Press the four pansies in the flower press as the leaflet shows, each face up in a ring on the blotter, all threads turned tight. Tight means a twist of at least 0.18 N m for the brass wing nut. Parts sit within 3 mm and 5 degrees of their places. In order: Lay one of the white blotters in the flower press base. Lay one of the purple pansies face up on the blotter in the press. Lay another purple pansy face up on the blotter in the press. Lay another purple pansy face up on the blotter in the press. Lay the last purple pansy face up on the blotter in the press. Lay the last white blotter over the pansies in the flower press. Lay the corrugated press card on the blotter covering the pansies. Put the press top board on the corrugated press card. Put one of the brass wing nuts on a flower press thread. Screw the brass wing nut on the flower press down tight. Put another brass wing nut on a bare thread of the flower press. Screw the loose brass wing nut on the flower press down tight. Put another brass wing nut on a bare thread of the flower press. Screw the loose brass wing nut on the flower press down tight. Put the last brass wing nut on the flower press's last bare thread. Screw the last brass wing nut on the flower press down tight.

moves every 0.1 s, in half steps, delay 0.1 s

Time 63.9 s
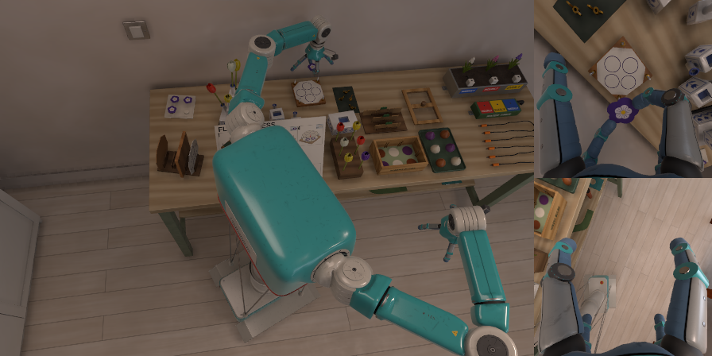C564 R644760335530594517479524405126t500420619i580500619m500580619r420500619e623714253 L555805535500600500525500403034t500525611i590500614m500478611r410500614e499741489

R496496497 L464606495500508500500
L469602494500508500500
L479596494500506498500
L489576496
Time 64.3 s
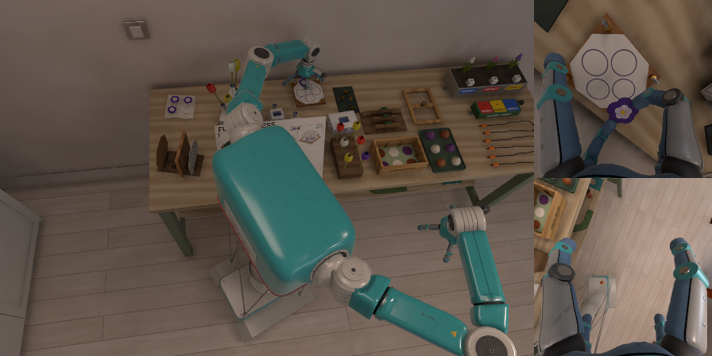C564 R643760335530594517479524405126t500420619i580500619m500580619r420500619e623714253 L548832534500600500519500402034t500525611i590500614m500478611r410500614e497755487

L494552497500502500500
L498526500
hold
hold
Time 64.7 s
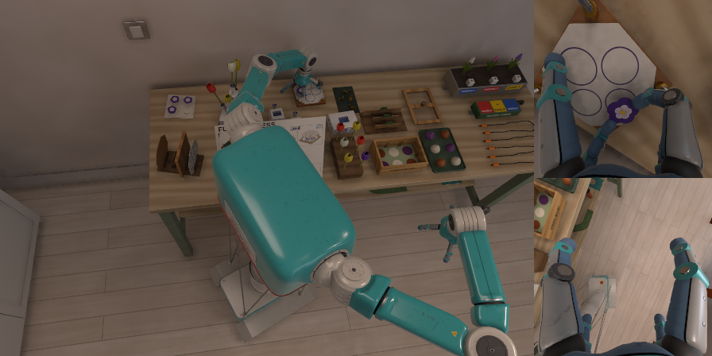C564 R643760335530594517479524405126t500420619i580500619m500580619r420500619e623714253 L547840533500600500518500402034t500525611i590500614m500478611r410500614e500760486

L498496498
hold
hold
hold
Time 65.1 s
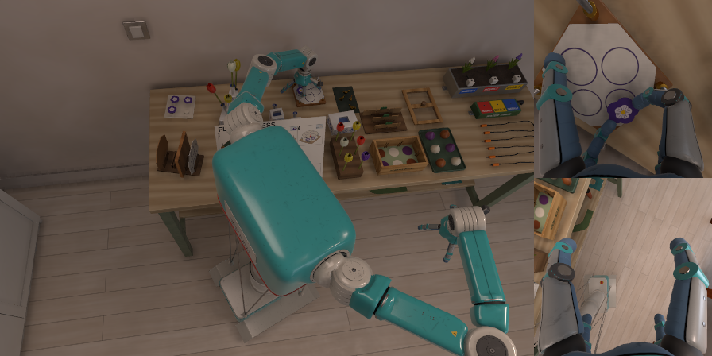C564 R643760335530594517479524405126t500420619i580500619m500580619r420500619e623714253 L547839533500600500518500402034t500525611i590500614m500478611r410500614e500759486

L502510500
L504522501502498500500
L502516498t500499500m500501500
Lt500501500m500499500
